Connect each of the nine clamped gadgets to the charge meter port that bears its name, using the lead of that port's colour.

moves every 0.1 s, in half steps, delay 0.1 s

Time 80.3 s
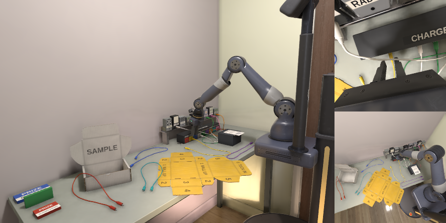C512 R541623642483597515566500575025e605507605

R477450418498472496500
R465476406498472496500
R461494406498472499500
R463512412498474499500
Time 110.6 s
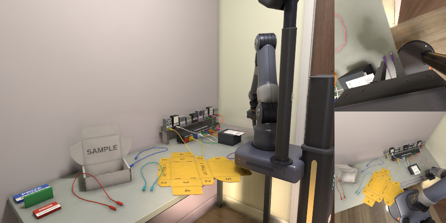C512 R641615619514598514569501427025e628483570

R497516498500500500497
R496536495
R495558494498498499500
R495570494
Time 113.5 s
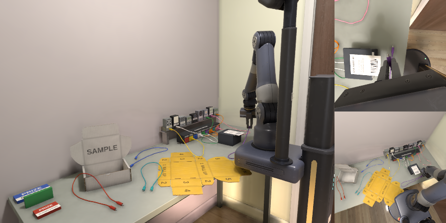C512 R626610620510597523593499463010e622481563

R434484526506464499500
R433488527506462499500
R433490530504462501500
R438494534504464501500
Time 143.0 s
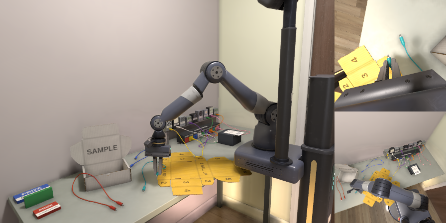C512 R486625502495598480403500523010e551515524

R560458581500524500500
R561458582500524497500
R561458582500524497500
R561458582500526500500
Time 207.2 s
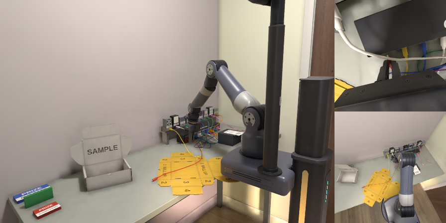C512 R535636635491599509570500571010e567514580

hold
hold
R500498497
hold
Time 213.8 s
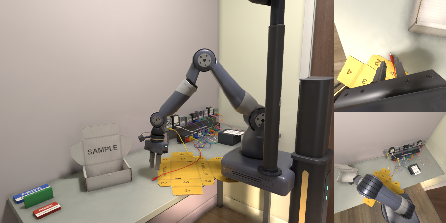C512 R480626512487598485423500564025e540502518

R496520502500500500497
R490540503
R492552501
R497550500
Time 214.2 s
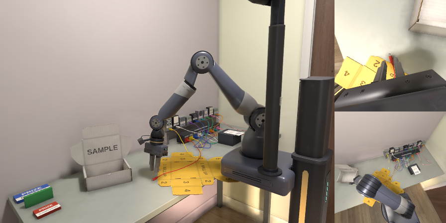C512 R479630512488598485423500564022e537505518

R500538500
R502524501
R505512506
R508506509
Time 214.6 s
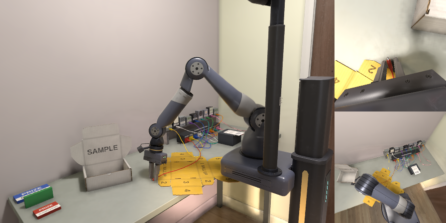C512 R478639512487598485423500564022e532510519

R510504507
hold
R506504505501500498478
hold
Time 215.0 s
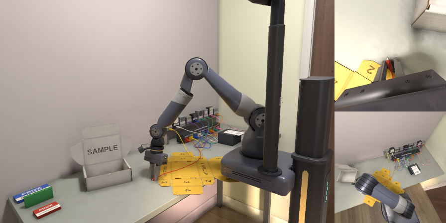C512 R478639513487598485423500564022e532511519

hold
R505504504500498500500
R503504502
hold
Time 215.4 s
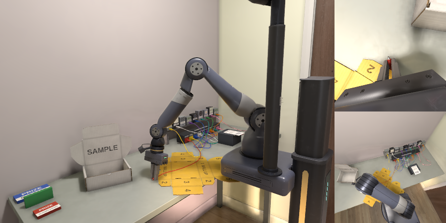C512 R479639513487598485423500564010e532510520

hold
hold
R503504502500500500510
R503504502500500500509
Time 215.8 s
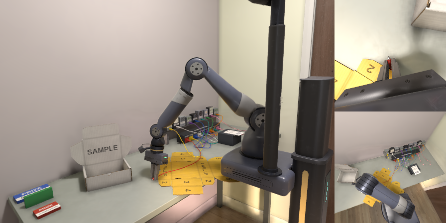C512 R479639513487598485423500564010e532511520

hold
hold
hold
R510504503
R510504503501500498481
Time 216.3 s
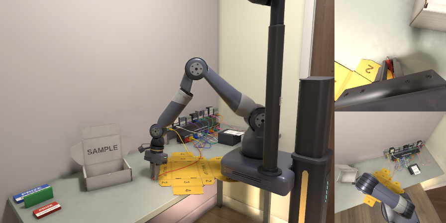C512 R478639514487598485423499564019e532510520

hold
hold
hold
hold
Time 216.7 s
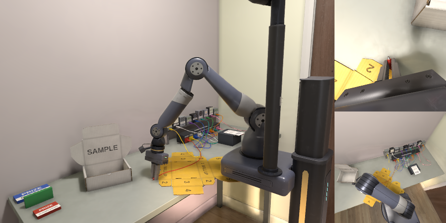C512 R479639514487598485423500564010e532510520

hold
R504482505
R507458510500502500500
R516434519500510500500
R527424535500518500500
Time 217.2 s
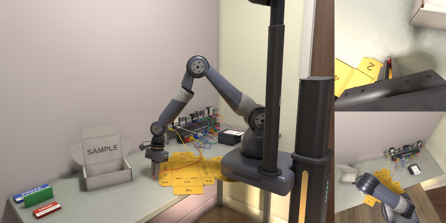C512 R480635515487598485423500564010e535507520

R536422552500522500500
R544426565500526500500
R548438576500530500500
R550452584500532500500
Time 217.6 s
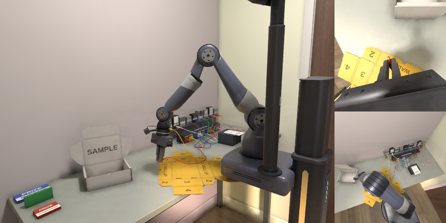C512 R487619525485598487435500576010e548496524

R549468589500532500500
R550478594500532500500
R549484599500534500500
R548490600500536500500
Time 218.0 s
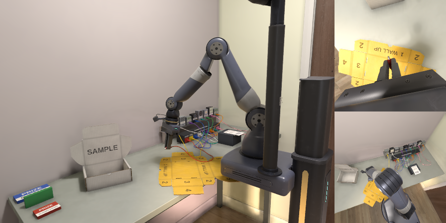C512 R497611544481598491455500589010e559489531

R546492602500536500500
R548492600500536500500
R548490600502536501500
R546492599502536501500
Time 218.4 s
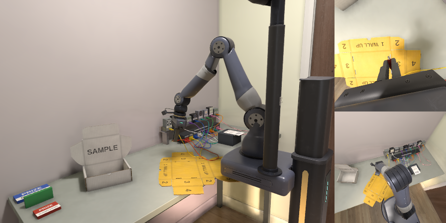C512 R507609566479598495480501598010e566488539

R546492602500538500500
R548492600500538500500
R548490600502538501500
R547492597503536500500
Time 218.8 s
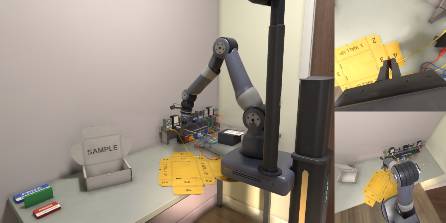C512 R517608588478598501509501600010e571488546

R548492600501536498500
R546492602500534500500
R544496602502534501500
R538502603502534501500
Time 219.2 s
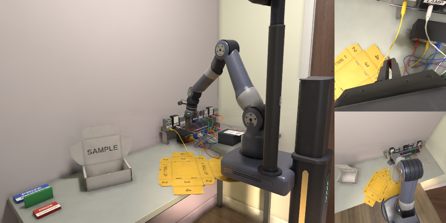C512 R528606610479598507535501594010e575491555

R528508603502532501500
R521514606502530501500
R514520605501528498500
R505524601501526498500
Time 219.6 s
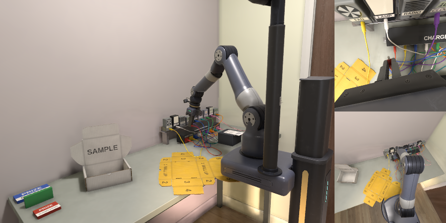C512 R534608633481597513557500582010e576498567

R490522587502522501500
R481518573502516501500
R476512549502508501500
R479506529
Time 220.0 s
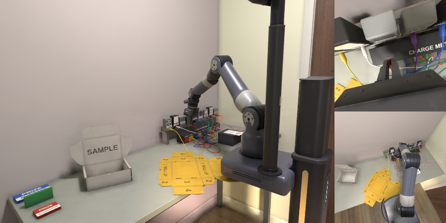C512 R532613654484597516570500571010e572512580

R488500513
R496500502
hold
hold
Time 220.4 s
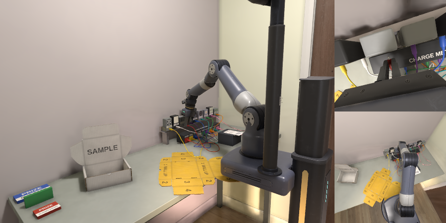C512 R530614657483597516570500571010e571514581

hold
R494496505
R487496510
R489498512
R494500508
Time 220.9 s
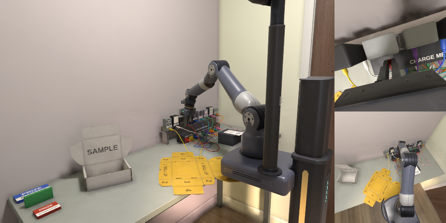C512 R528614658483597516570500571010e570515582

R492498507
R491498508
R489496512
R485496514
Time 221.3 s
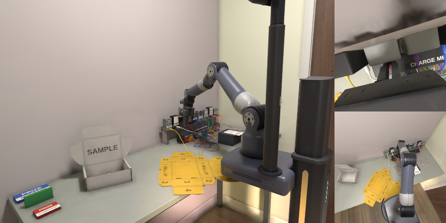C512 R527614660484597516570500571010e569517583

R481498518
R480498520
R482498517
hold
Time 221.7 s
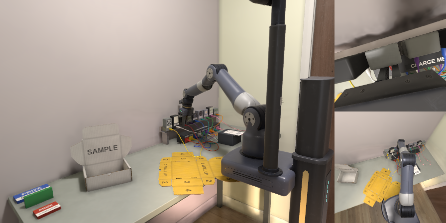C512 R526614661485598514570501571010e568520585

hold
hold
R486500515
R495500506
R502500497
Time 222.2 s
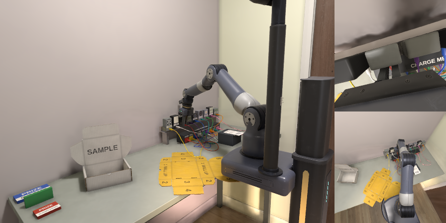C512 R526614661485598515570500571010e568519584

R504498495
R504498495
hold
hold
R504498495500500500515
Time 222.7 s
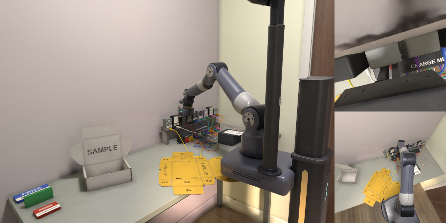C512 R526614661484597517570500571010e568517583

hold
hold
hold
R505492496
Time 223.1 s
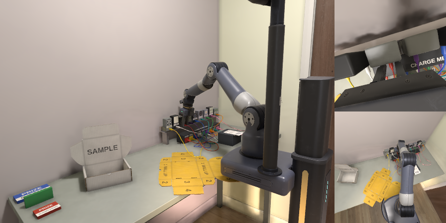C512 R526614660484597517570500571025e569517583

R512476491
R528458493498500499500
R546446502494500495500
R563446512492500491540
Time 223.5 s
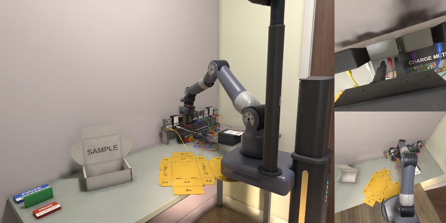C512 R530608659484598516570500571025e572513581

R572448524490500490540
R580452530487500488540
R584452535486498485540
R578456533488500486536
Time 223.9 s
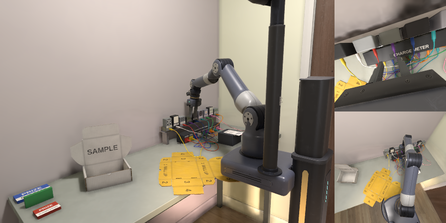C512 R544598664491599508570500571044e577513583

R569460531490500490500
R558468526493500492500
R544476521496500495500
R527484510
